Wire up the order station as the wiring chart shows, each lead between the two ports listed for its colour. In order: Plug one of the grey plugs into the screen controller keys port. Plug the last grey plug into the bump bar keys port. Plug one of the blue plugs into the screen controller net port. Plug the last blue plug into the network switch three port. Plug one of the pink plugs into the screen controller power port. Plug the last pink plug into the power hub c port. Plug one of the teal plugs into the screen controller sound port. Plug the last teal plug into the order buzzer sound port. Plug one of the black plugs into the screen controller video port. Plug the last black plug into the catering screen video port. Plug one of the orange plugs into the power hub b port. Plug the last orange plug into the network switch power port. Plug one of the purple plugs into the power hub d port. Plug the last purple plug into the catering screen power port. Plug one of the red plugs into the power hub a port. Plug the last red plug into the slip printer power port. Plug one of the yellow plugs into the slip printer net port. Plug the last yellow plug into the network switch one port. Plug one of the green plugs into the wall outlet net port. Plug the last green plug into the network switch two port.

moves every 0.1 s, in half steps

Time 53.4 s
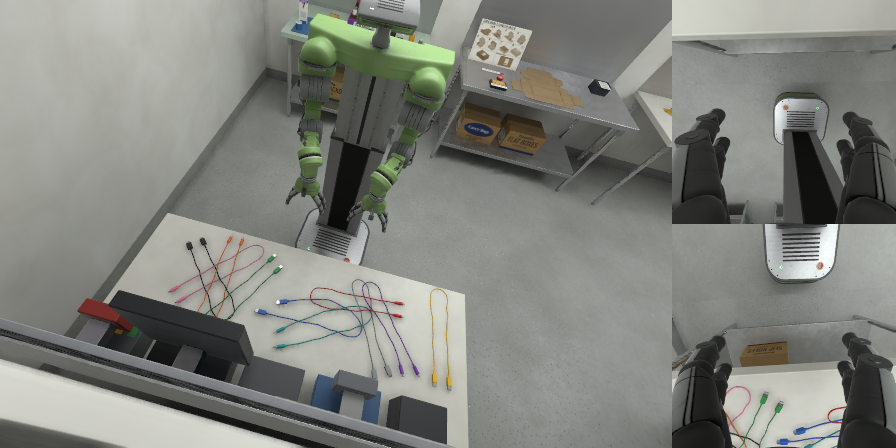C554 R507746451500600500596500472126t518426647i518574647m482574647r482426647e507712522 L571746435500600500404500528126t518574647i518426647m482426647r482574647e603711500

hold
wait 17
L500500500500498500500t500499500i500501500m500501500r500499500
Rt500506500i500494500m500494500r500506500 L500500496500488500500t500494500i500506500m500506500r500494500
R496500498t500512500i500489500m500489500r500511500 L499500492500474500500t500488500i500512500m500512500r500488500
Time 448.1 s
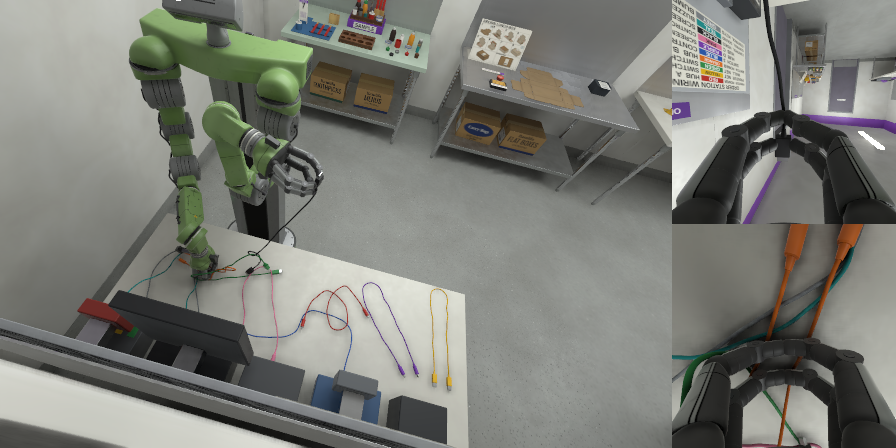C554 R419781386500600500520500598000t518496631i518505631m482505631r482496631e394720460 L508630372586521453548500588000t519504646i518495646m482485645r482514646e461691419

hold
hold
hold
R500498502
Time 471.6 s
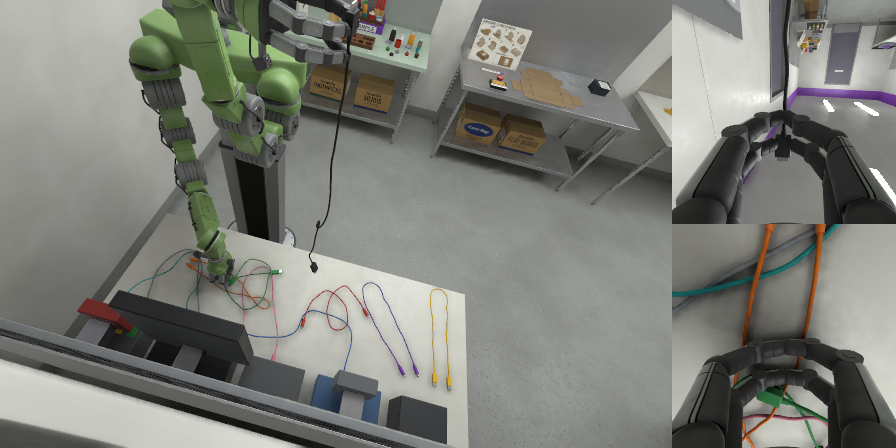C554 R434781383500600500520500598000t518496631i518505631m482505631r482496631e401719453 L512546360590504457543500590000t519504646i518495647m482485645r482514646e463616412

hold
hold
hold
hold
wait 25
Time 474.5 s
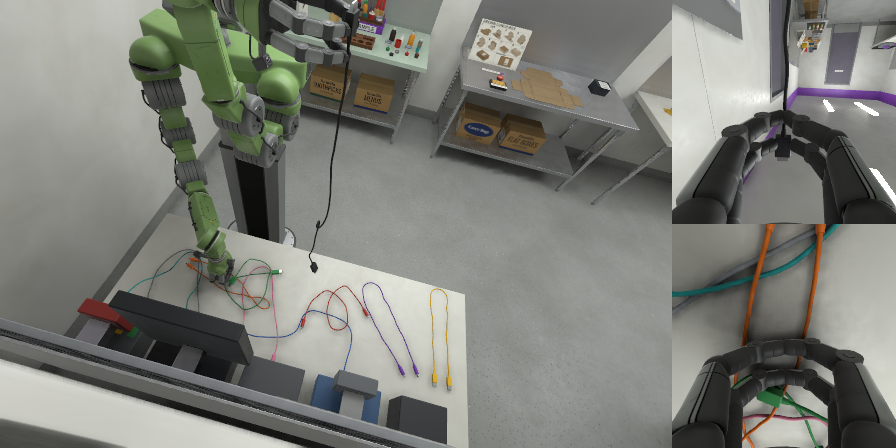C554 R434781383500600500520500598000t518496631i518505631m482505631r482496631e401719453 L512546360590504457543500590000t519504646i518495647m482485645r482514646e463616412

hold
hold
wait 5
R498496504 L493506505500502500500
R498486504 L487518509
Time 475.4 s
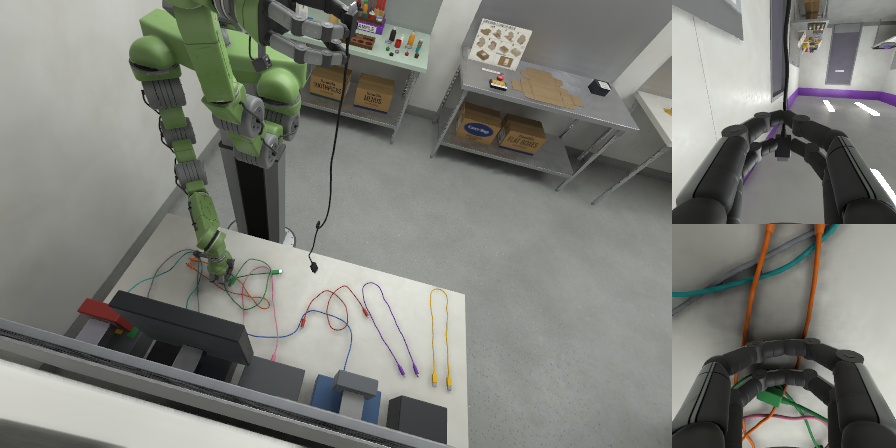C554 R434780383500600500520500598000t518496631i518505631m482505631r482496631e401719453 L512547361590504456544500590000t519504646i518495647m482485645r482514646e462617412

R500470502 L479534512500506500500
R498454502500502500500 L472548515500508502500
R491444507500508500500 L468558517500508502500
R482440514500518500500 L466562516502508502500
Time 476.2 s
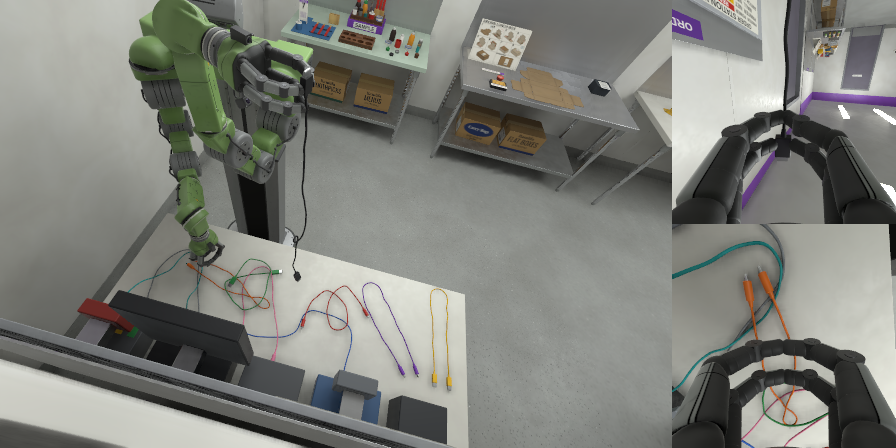C554 R422760391503600497563500577000t519495631i518505631m482505631r482495632e395717461 L498572365584506445555500584000t519504646i518495647m482485645r482514646e453643412

R427456542498578498500t500509492i500487489m500487489r500513488 L466562516502508504500
R423464538498578498500t500507493i500489491m500489491r500512490 L466564514502508502500
R416474533500578500500t500502497i500495496m500496496r500505496 L466564514502508502500
R409480526502578502500t500499499i500500499m500500499r500501499 L468564515502508502500
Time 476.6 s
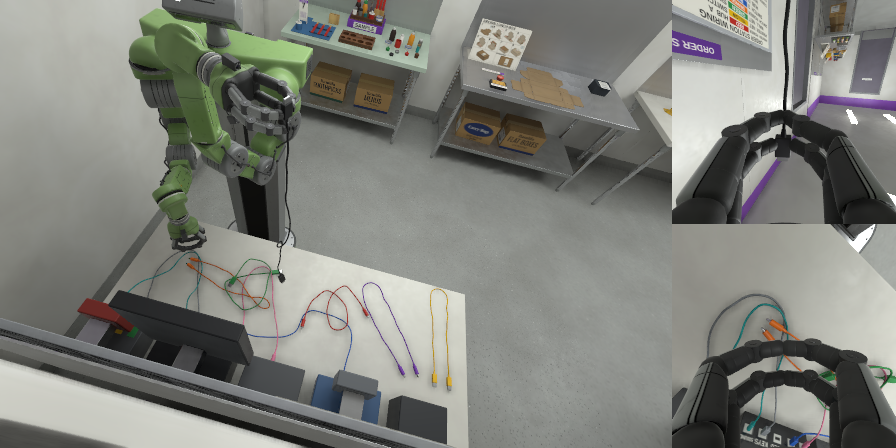C554 R405752398502600494595500531000t519494630i518505629m482506629r482494630e388718471 L491586368580507440560500580000t519504646i518495647m482485645r482514646e448656416

R403484523502578502500r500500499 L468564515502508504500
R403486523502576500500 L468564515504508504500
R409488522502572500500 L468562513504506502500
R417488519502564502500 L472556513502506502500
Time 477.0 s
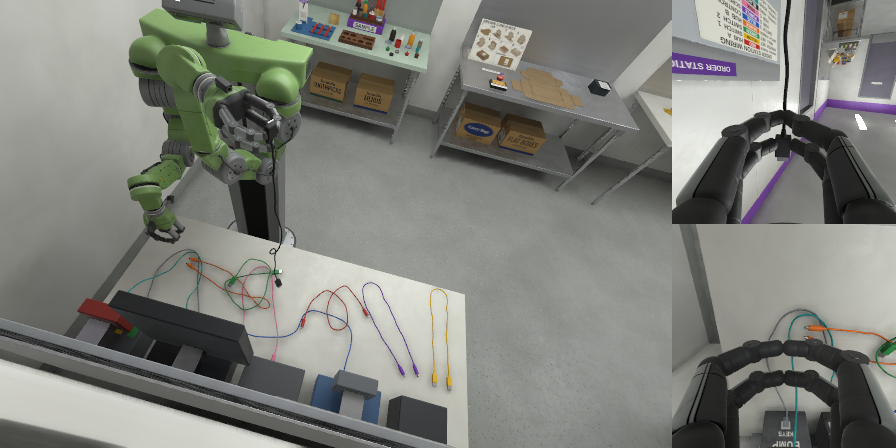C554 R385749402500600494598499478000t519493629i518506629m482506629r482493630e384717476 L484600370576509435565500576000t519504646i518495647m482485645r482514646e444668420

R438492515502548502500 L481542510502506502500
R463494508502530502500r500502499 L489526507
R483498504500514502500 L496512504
hold
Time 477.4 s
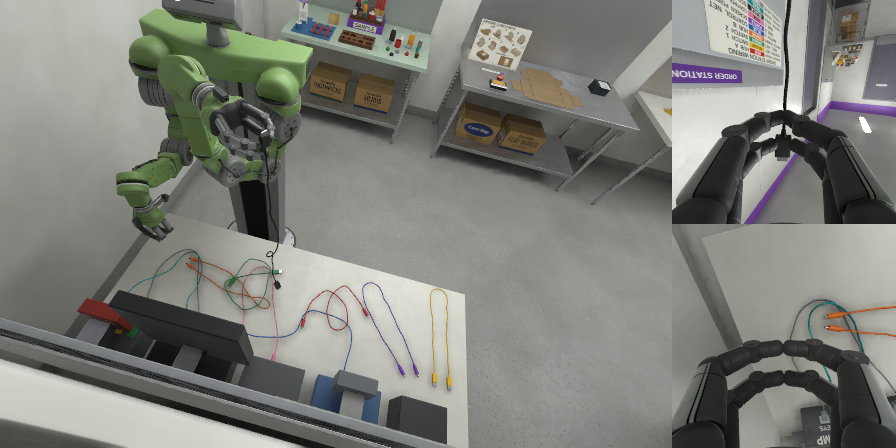C554 R378748404498600495592500460000t519493629i518506629m482506629r482493630e383717477 L482605371574510434567500575000t519504646i518495647m482485645r482514646e443674423

hold
hold
L502498504
hold
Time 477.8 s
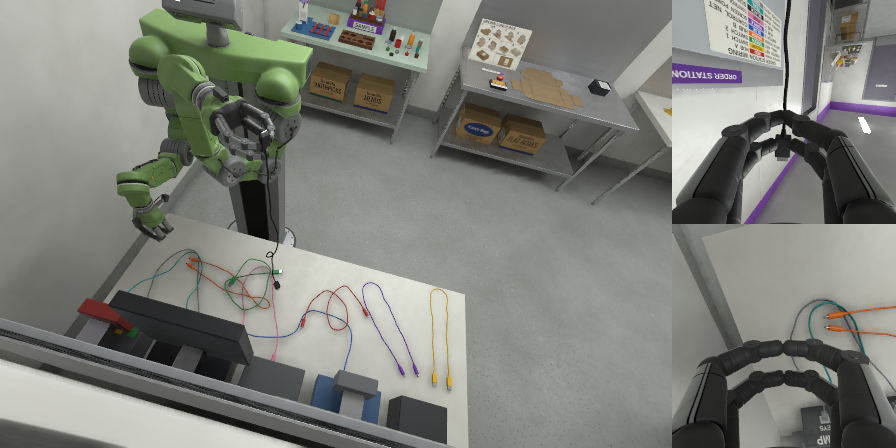C554 R378748404498600495592500460000t519493629i518506629m482506629r482493630e383717477 L482605371574510434567500575000t519504646i518495647m482485645r482514646e443674423

Rt500502500i500498500 L502498504
hold
hold
Ri500498499r500503499
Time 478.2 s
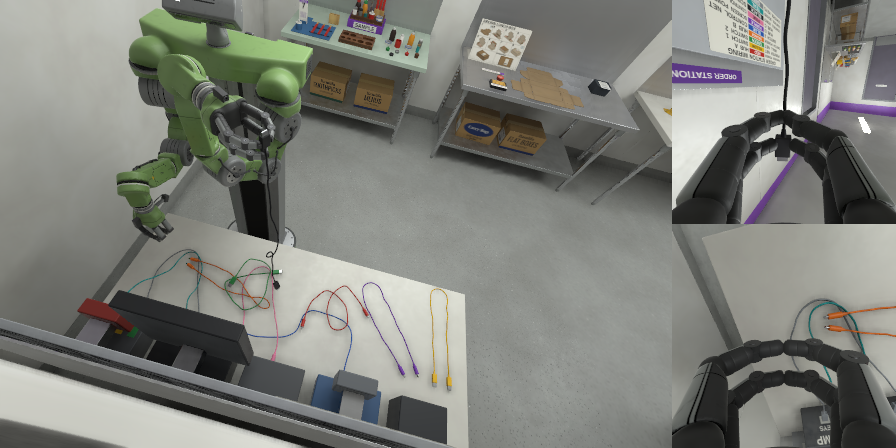C554 R378749404498600495592500460000t519493630i518506630m482506629r482493630e383717477 L482605371574510434567500575000t519504646i518495647m482485645r482514646e443674423

hold
hold
Rm500498499
hold
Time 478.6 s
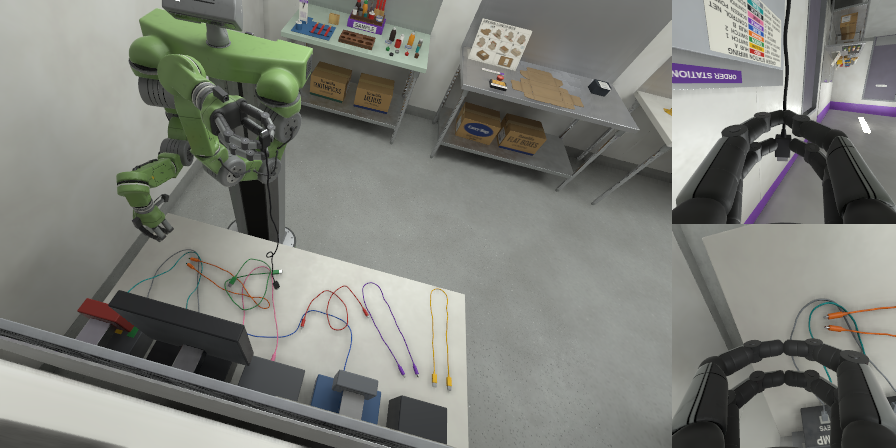C554 R378749404498600495592500460000t519493630i518506630m482507629r482494630e383717477 L482605371574510434567500575000t519504646i518495647m482485645r482514646e443674423

hold
L500498504
L495498506 B500502500
L491500505 B500504500
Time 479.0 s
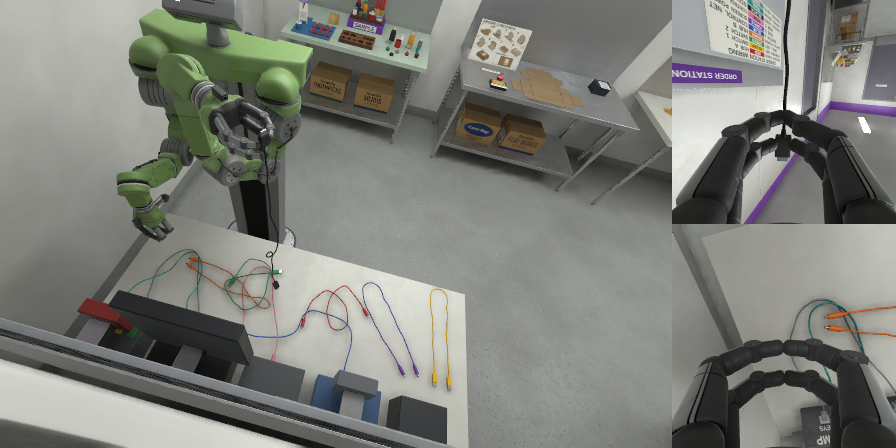C554 R378749403498600495592500460000t519493630i518506630m482507629r482494630e383717477 L481605371574510434567500575000t519504646i518495647m482485645r482514646e443674423

L491500505 B500507500
R504498502 L489500505 B500509500
L485500506 B500510500
L483500508 B500511500
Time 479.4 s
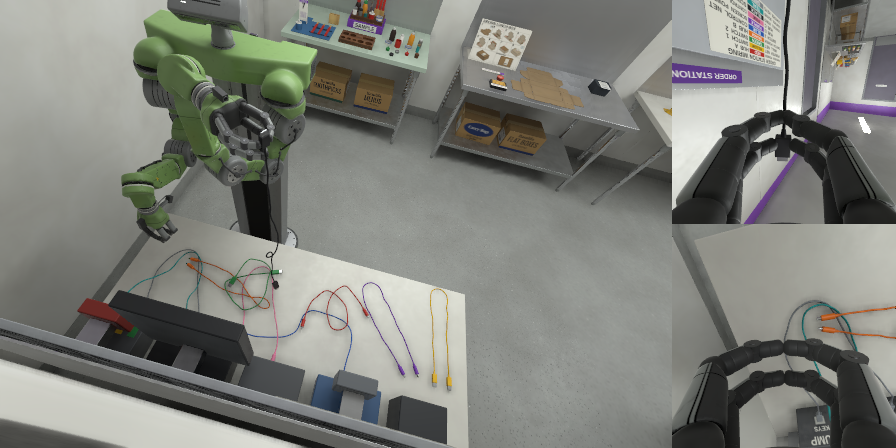C554 R382748403498600495592500460000t519493630i518506630m482507629r482494630e386717477 L482605371574510434566500575000t519504646i518495647m482485645r482514646e444674424

L477498509 B500513500
L475498511 B500514499
L475498509 B500515500
L475500509 B500516500
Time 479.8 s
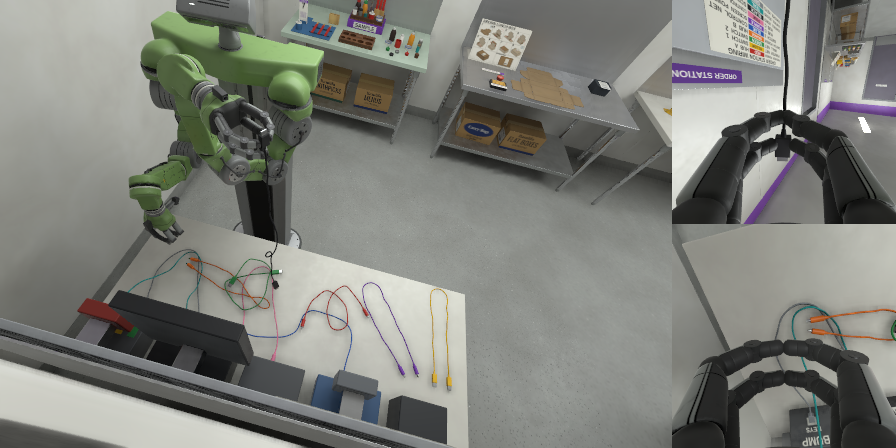C554 R388748401498600495592500460000t519493630i518506630m482507629r482494630e392717475 L481604371574510434567500575000t519504646i518495647m482485645r482514646e446673424

L473500511 B500516500
L471500511 B501516500
L469498511 B501516500
L469498511 B500517500
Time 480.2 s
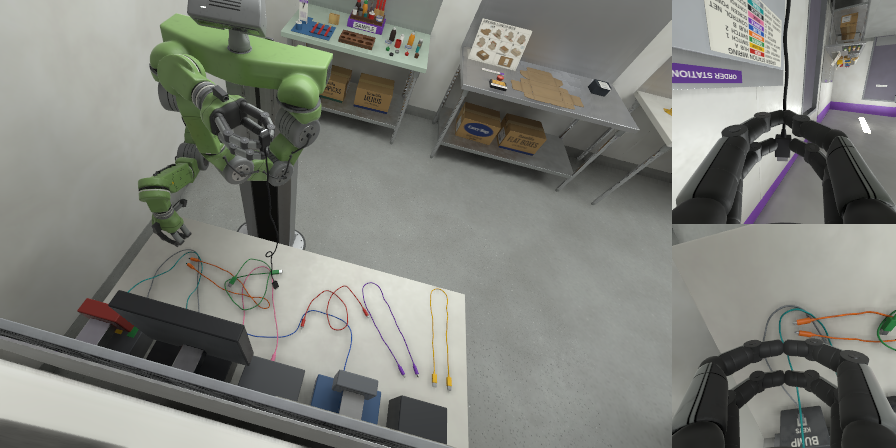C554 R394748399498600495592500460000t519493630i518506630m482507629r482494630e398717473 L481605371574510434567500575000t519504646i518495647m482485645r482514646e449673425

L471500509 B500516500
L475500511 B500516500
L477498511 B500515499
Ri500497499 L477498509 B500514499
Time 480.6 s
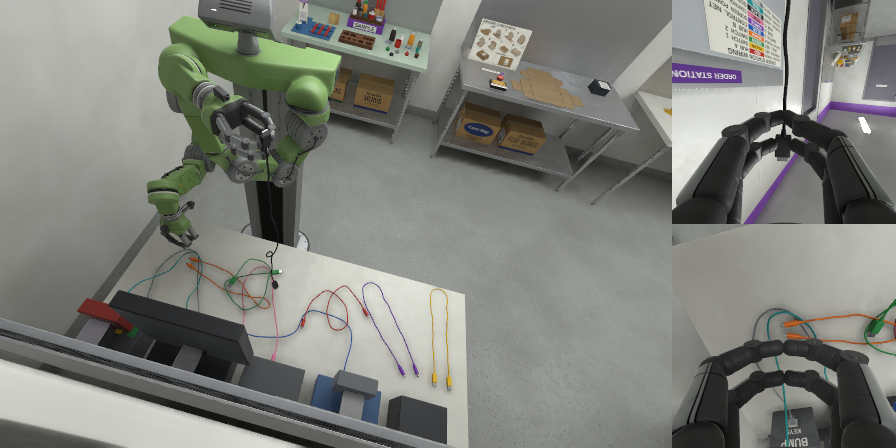C554 R401748398497600495592500460000t519493630i518506630m482507629r482494630e405717472 L482605371574510434567500575000t519504646i518495647m482485645r482514646e453672426

L477498508 B500512500
L479500508 B500511500
L483500508 B500509500
L487498507 B500507500
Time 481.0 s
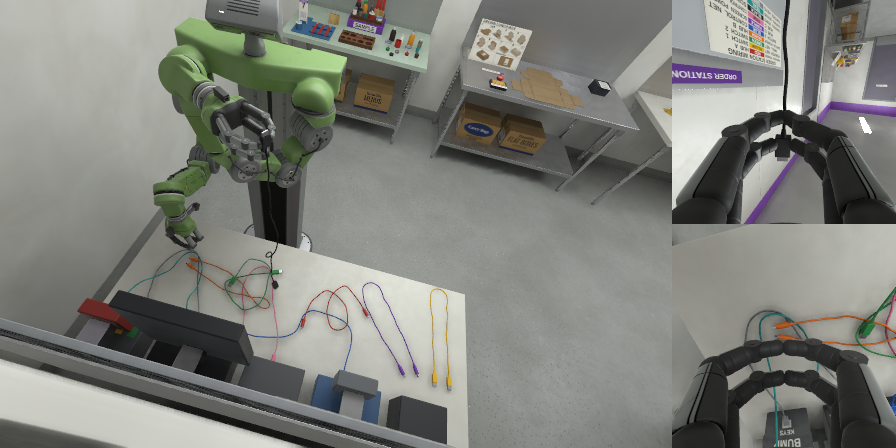C554 R405748397498600495592500460000t519493630i518506630m482507629r482494630e410717471 L482605371574510434567500575000t519504646i518495647m482485645r482514646e455671426

L491498505 B500506500
L493498505 B500504500
Ri500498499 L496500504 B500502500
hold
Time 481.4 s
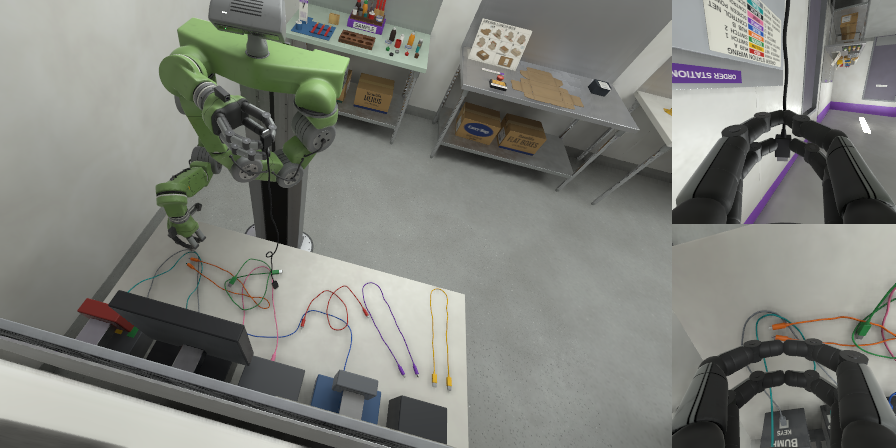C554 R407748397498600495592500460000t519493630i518506630m482507629r482494630e411717470 L482605371574510434567500575000t519504646i518495647m482485645r482514646e456671426

B500501500
L498498504
L500498504 B500502500
L500500504 B500503500
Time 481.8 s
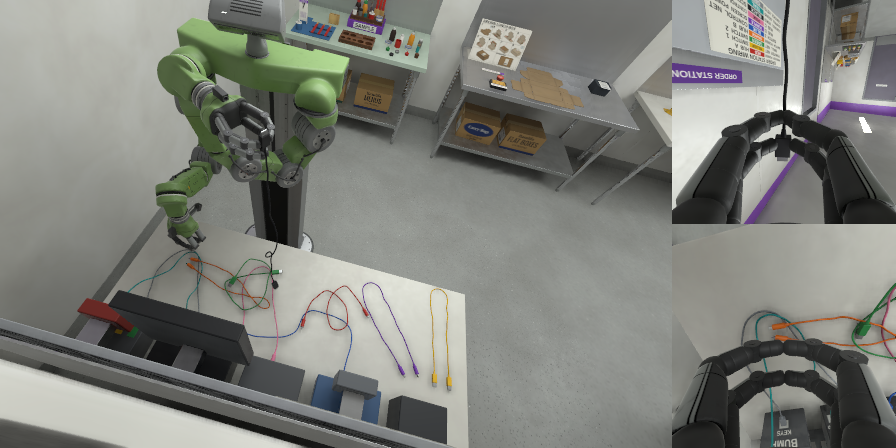C554 R407749397498600495592500460000t519493630i518506630m482507629r482494630e412717470 L481605371574510434567500575000t519504646i518495647m482485645r482514646e456671427

L498500504 B500504500
L498498504 B500504500
L495498506 B500504500
L493498507 B500505500
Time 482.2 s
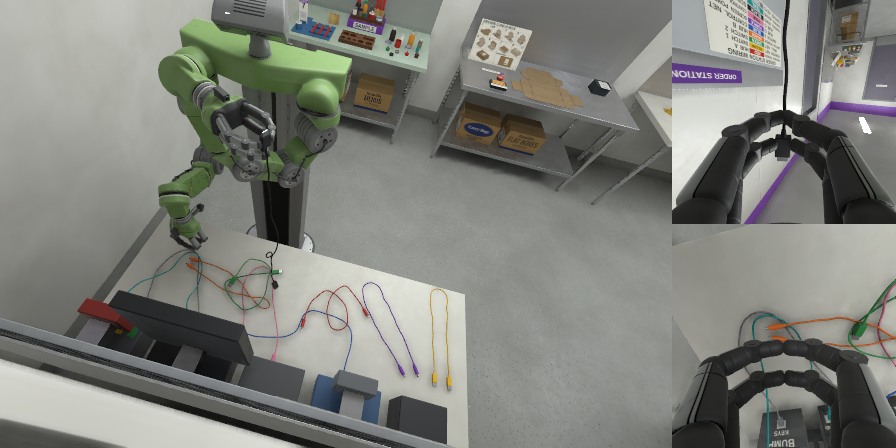C554 R409748396498600495592500460000t519493630i518506630m482507629r482494630e413717470 L482605371574510434567500575000t519504646i518495647m482485645r482514646e457671427

L491498507 B500506500
L489500505 B500506500
L491500505 B500507500
L489500505 B500508500
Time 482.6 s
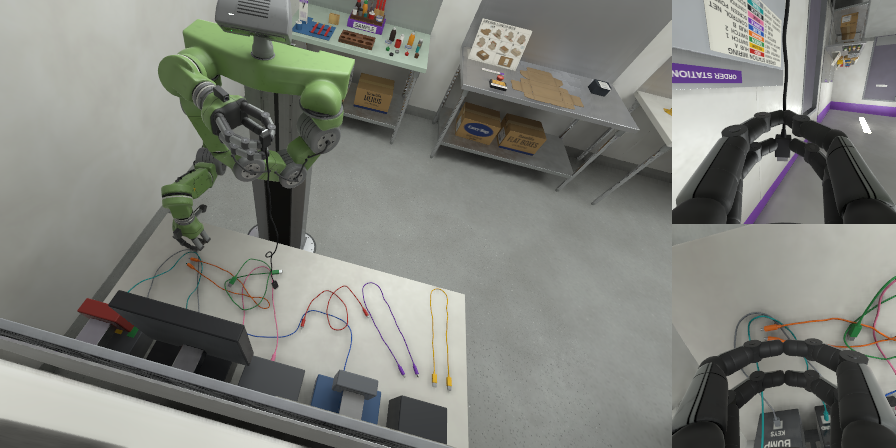C554 R411748396498600495592500460000t519493630i518506630m482507629r482494630e416717469 L482605371574510434567500575000t519504646i518495647m482485645r482514646e458670427

Rt500501499 L487498507 B500508500
L487500507 B500508500
L485500506 B500508500
L485498506 B501509500
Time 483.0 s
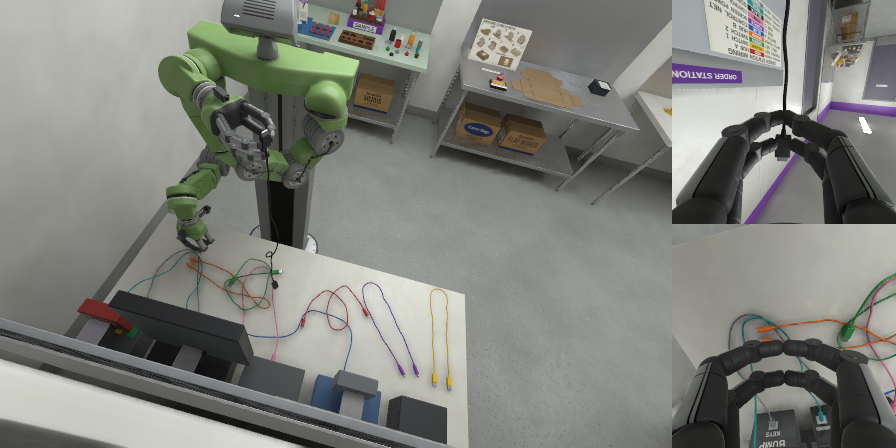C554 R415748395498600495592500460000t519493630i518506630m482507629r482494630e419717469 L482605371574510434567500575000t519504646i518495647m482485645r482514646e460670427

L485498508 B501509500
L485500506 B500510500
L485500506 B500510500
L485498510 B500511500
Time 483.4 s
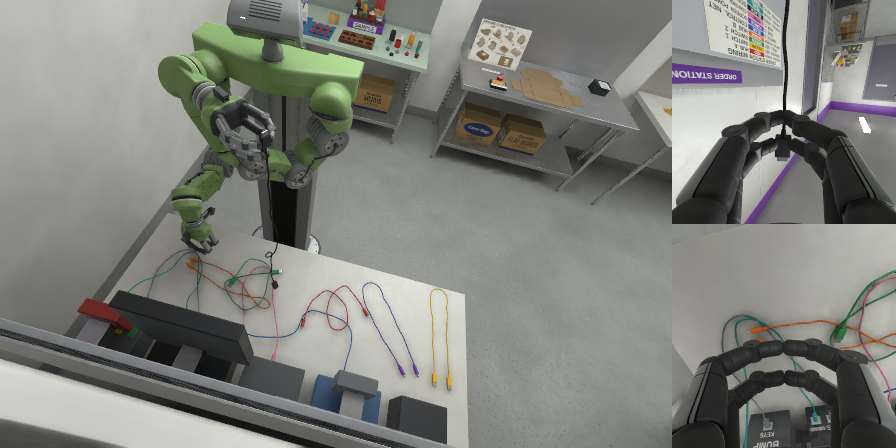C554 R419749393498600495592500460000t519493630i518506630m482507629r482494630e423717467 L482605371574510434567500575000t519504646i518495646m482485645r482514646e462669427

L483498510 B500511500
L481500506 B500511500
L483500506 B500511500
L481498506 B500511499
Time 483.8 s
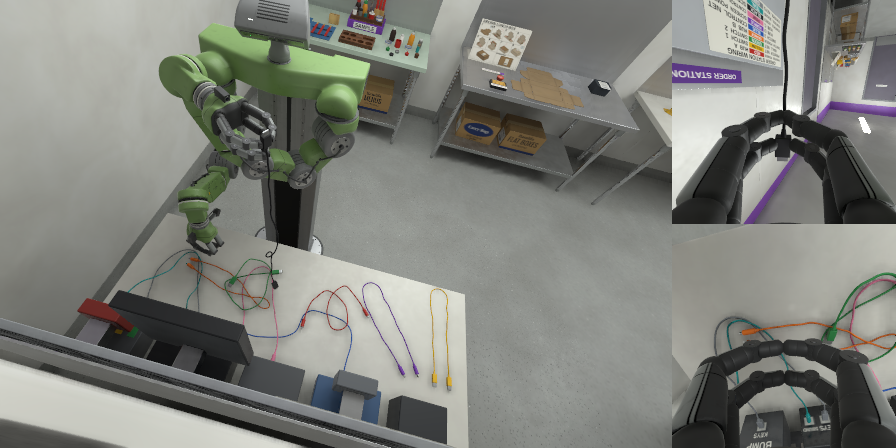C554 R423748392498600495592500460000t519493630i518506630m482507629r482494630e428717466 L482605371574510434567500575000t519504646i518495646m482485645r482514646e465668427

L481498508 B500511499
L481498510 B500511500
L481500508 B500511500
L483500508 B500511500
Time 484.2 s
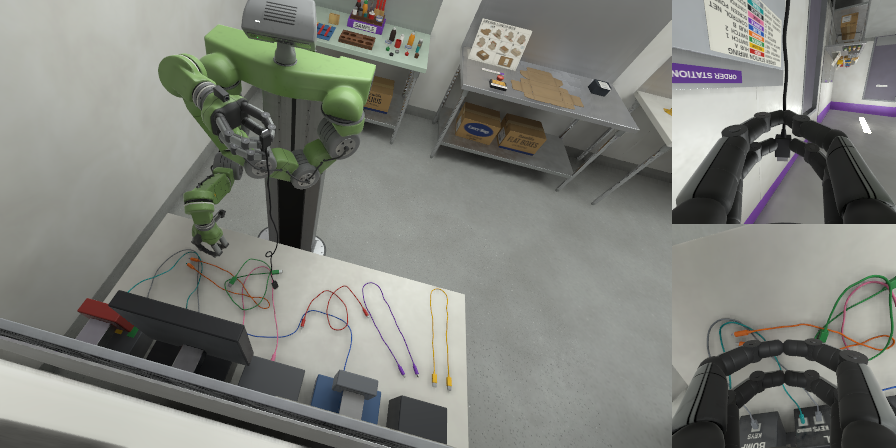C554 R428748391498600495592500460000t519493630i518506630m482507629r482494630e432717465 L482605371574510434567500574000t519504646i518495646m482485645r482514646e468666428

Rt500502499 L481500508 B500512500
L483498508 B500512500
L485498506 B500511500
L483498506 B500510500
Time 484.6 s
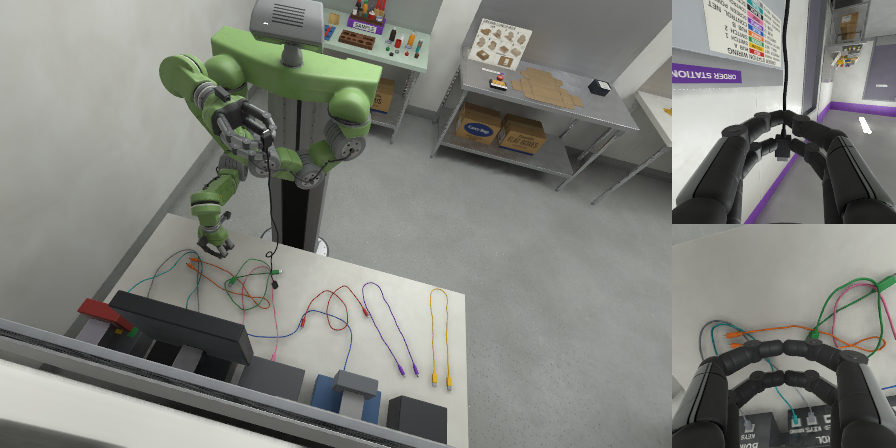C554 R433748390498600495592500460000t519493630i518506630m482507629r482494630e437717464 L482605371574510434567500575000t519504646i518495646m482485645r482514646e471665428

L481498508 B500510500
L481500510 B501511500
L483500508 B501511500
L487498505 B500510500
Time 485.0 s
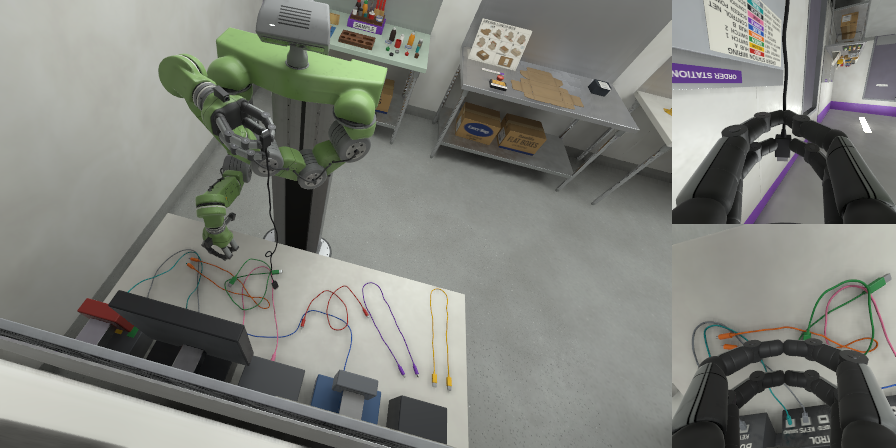C554 R437749389498600495592500460000t519493630i518506630m482507629r482494630e441717463 L482605371574510434567500574000t519504646i518495646m482485645r482514646e473664428

L487498505 B500509500
L485500508 B500509500
L485498508 B500508500
L487500507 B500508500
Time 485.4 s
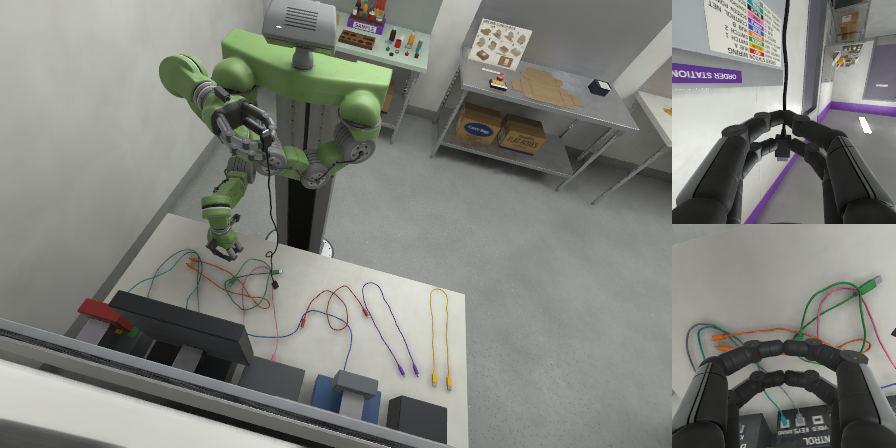C554 R440748388498600495592500460000t519493630i518506630m482507629r482494630e445717462 L482605371574510434567500574000t519504646i518495646m482485645r482514646e476662428

L489500507 B500508500
Rt500501499 L489500505 B500508500
L491498505 B500507500
L493498505 B500506500
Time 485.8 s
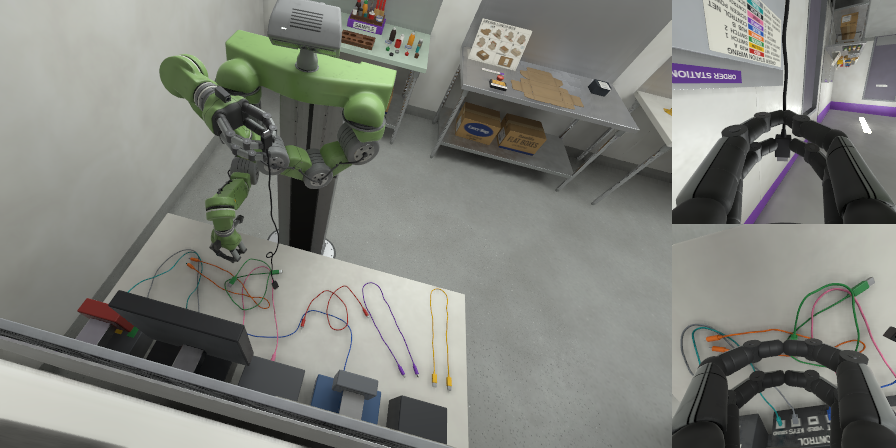C554 R443748387498600495592500460000t519493630i518506630m482507629r482494630e448717461 L483605371574510434567500574000t519504646i518495646m482485645r482514646e478661428

L493498505 B500505500
Rm500497499 L493498505 B500505500
L493498505 B500504500
L496500504 B500504500
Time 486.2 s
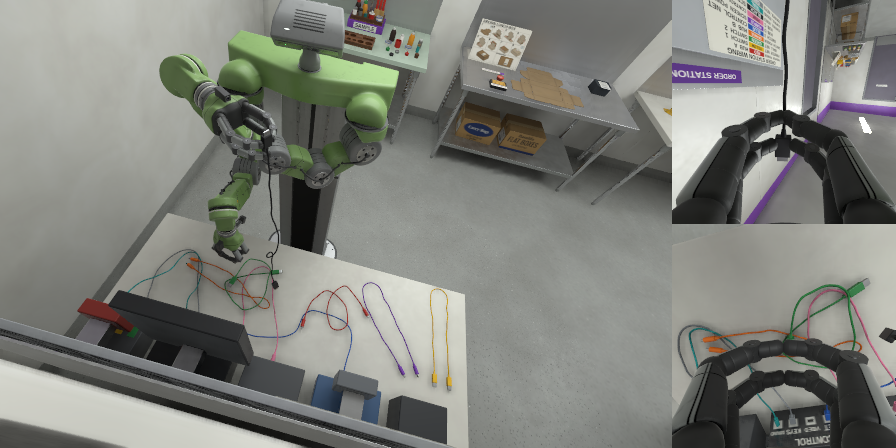C554 R445748387498600495592500460000t519493630i518506630m482506630r482493630e450717461 L483605371574510434567500574000t519504646i518495646m482485645r482514646e479660428

L498500504 B500503500
L498500504 B500503500
Rt500502499m500498499
L500498504
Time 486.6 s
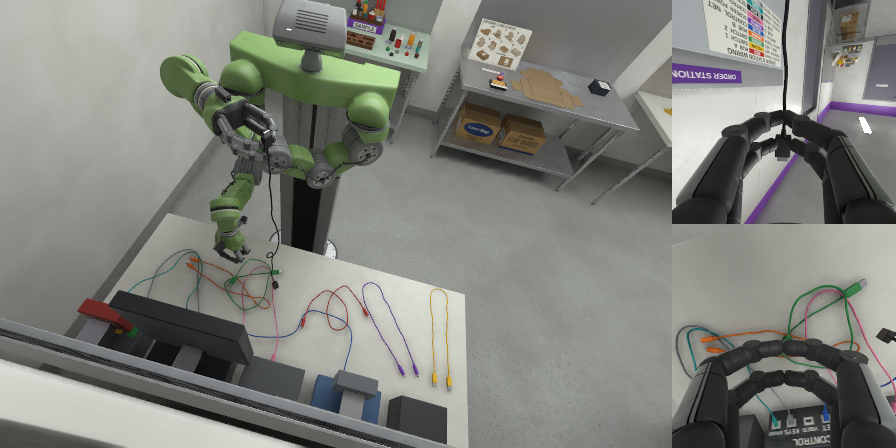C554 R446748387498600495592500460000t519493630i518506630m482506630r482493630e451717461 L483605371574510434567500574000t519504646i518495646m482485645r482514646e480660428

hold
L498498504 B500502499
L498500504 B500504499
L500500504 B500505500
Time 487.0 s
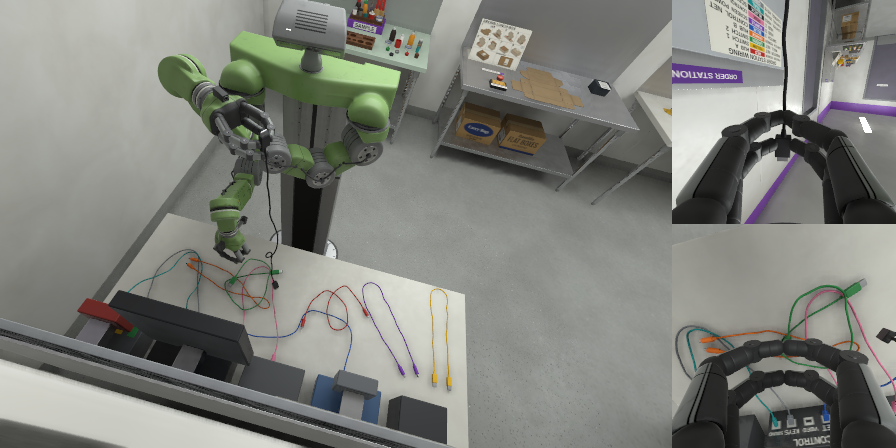C554 R447749387498600495592500460000t519493630i518506630m482506630r482493630e452717460 L482605371574510433567500574000t519504646i518495646m482485645r482514646e480660428

L504498502
hold
hold
hold
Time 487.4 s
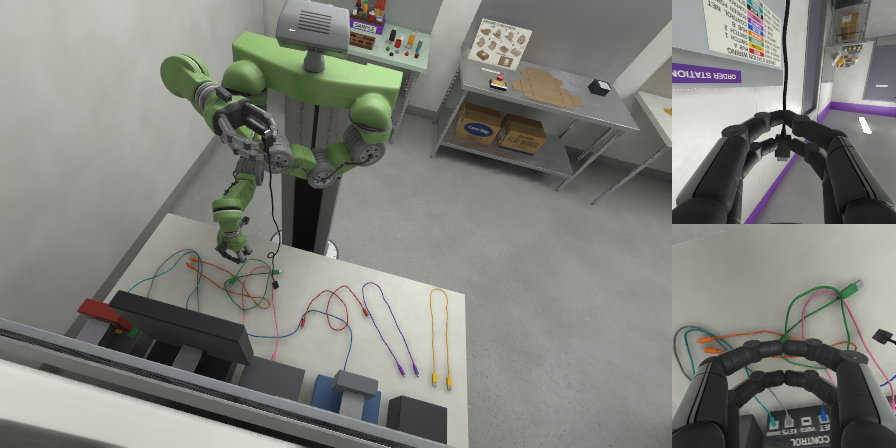C554 R448748387498600495592500460000t519493630i518506630m482506630r482493630e453717460 L483605371574510434567500574000t519504646i518495646m482485645r482514646e480659428

Rr500502499
hold
hold
hold
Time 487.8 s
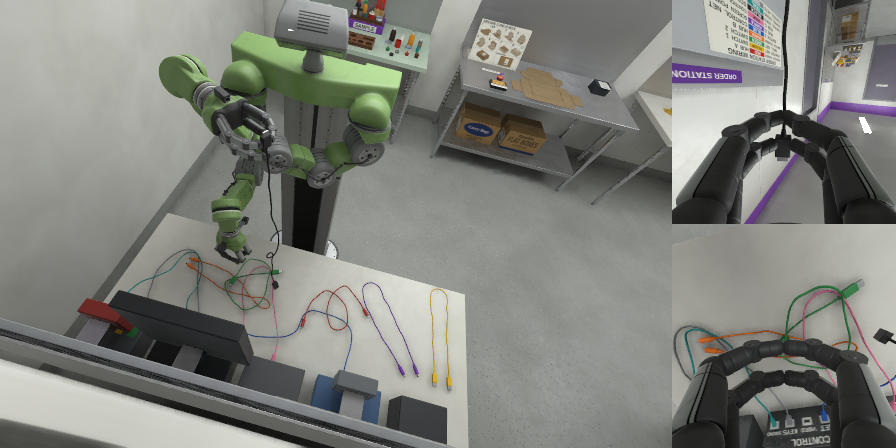C554 R447749386498600495592500460000t519493630i518506630m482506630r482493630e453717460 L482605371574510434567500574000t519504646i518495646m482485645r482514646e480659428

hold
hold
hold
Rt500501499
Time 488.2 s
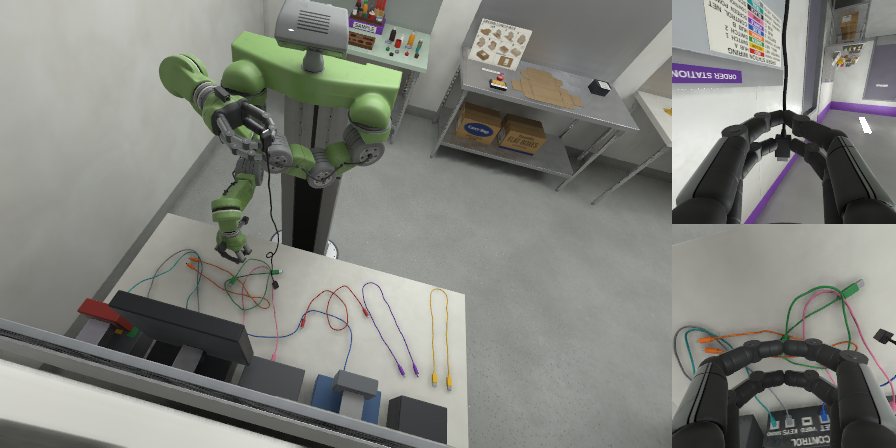C554 R447748387498600495592500460000t519493630i518506630m482506630r482493630e453717460 L482605371574510434567500574000t519504646i518495646m482485645r482514646e480659428

hold
hold
hold
hold
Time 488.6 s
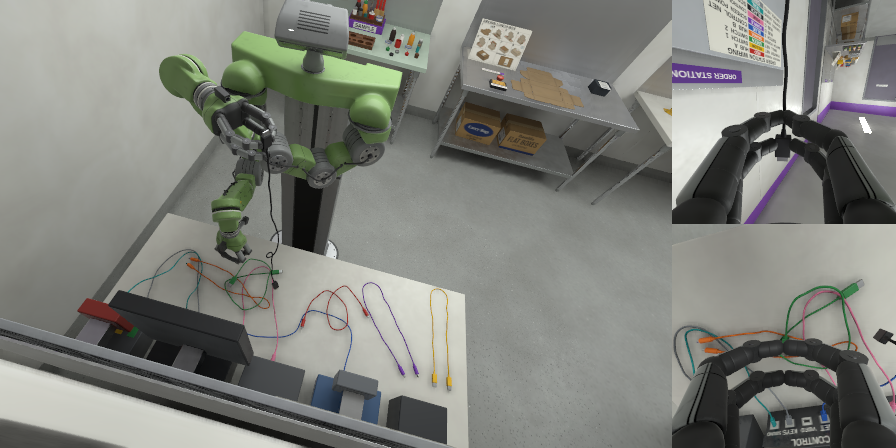C554 R447748386498600495592500460000t519493630i518506630m482506630r482493630e453717460 L482605371574510434567500574000t519504646i518495646m482485645r482514646e480659428

Rt500499499i500501499m500501499r500499499 L506504503500496500500
Rt500491501i500509501m500510501r500491501 L508512501500490500500
Rt500484501i500518501m500518501r500483501 L510526499500482500500
Rt500483502i500518501m500518501r500482501 L514534498500476500500
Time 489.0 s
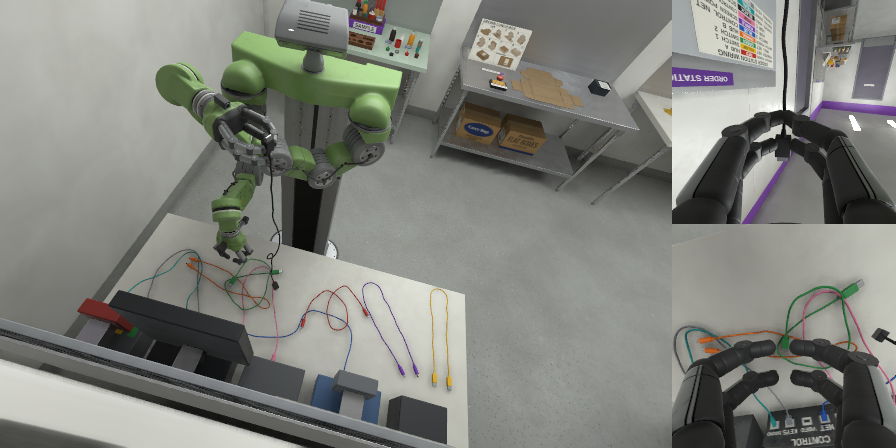C554 R447748387498600495592500460019t519481631i518517631m482518630r482483631e453717460 L484609371580510441560500580000t519504646i518495646m482485645r482514646e480661426

Rt500490500i500512500m500511500r500488500 L520540498500470502500
Ri500505500r500495500 L528540499500468502500
Rt500500499i500501500r500499500e500498498 L542534503500468502500e494538459
Rm500500501r500501500 L560528507500468500500
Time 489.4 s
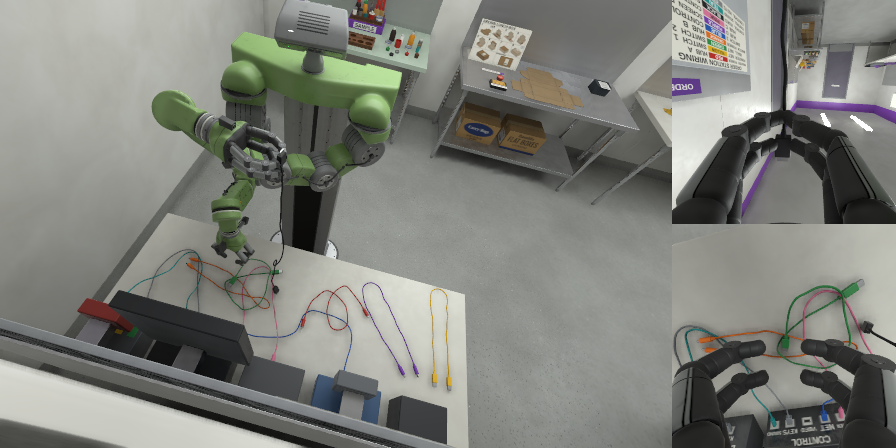C554 R447749387498600495592500460034t519475631i518525631m482525630r482475631e453717460 L490617371591510460540500592000t519504646i518495646m482485645r482514646e480667419

Rt500501500i500499500 L575524510500466500500
Rt500501500m500499500 L583520511500464500500
Rt500501500r500501500 L589516512500462502500
L593514512500460502500
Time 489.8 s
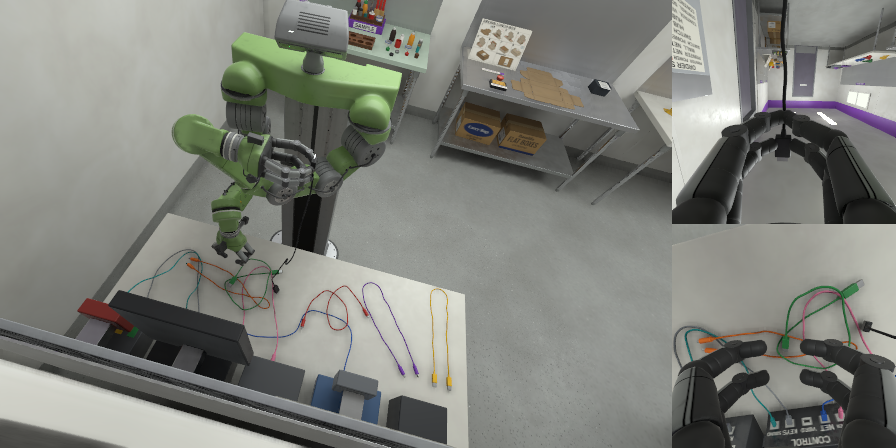C554 R447748387498600495592500460032t519476631i518524631m482524631r482476631e453717460 L508621374598511485515501599000t519504646i518495646m482485645r482514646e484675410

Rt500501500i500499500m500499500r500501500 L595516513500460500500
L595522513500462500500
Rm500499500 L597540517502472504500
L600560521501484506500
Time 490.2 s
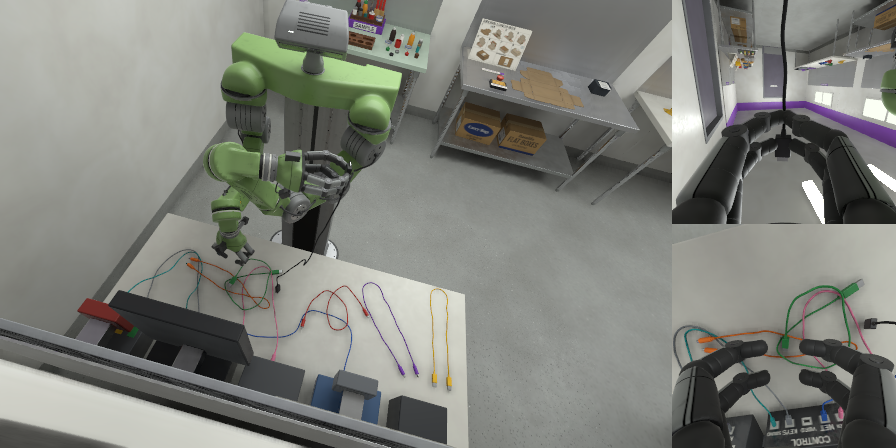C554 R447749386498600495592500460030t519477631i518523631m482524631r482477631e453717460 L527628377599512508492500600000t519504646i518495646m482485645r482514646e494683401

L602574525499490506500
L602582527499492508500
L598586525499496508500
L594590523499502510500
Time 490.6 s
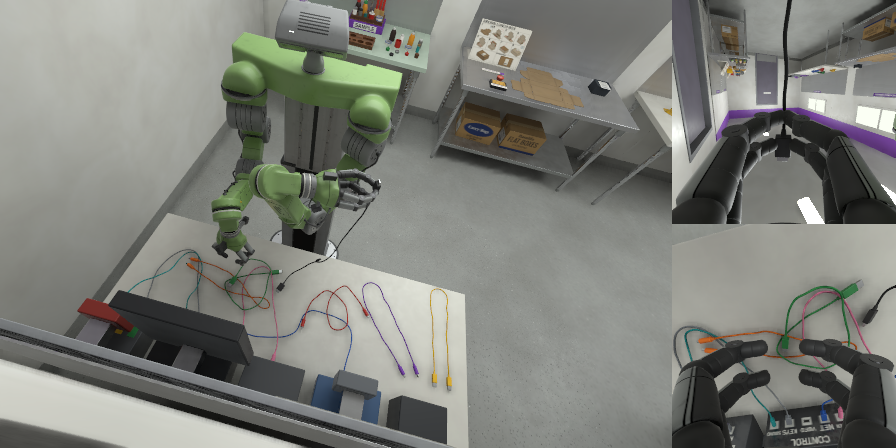C554 R448748387498600495592500460030t519477631i518523631m482523631r482477631e453717460 L548646382598517512487500599000t519504646i518495646m482485645r482514646e508701403

L588592524499512512500
R502498500500502500500 L586594526498520514500
R513498495500510500500 L584594525498526514500
R530496485502522498500 L584596525500526514500
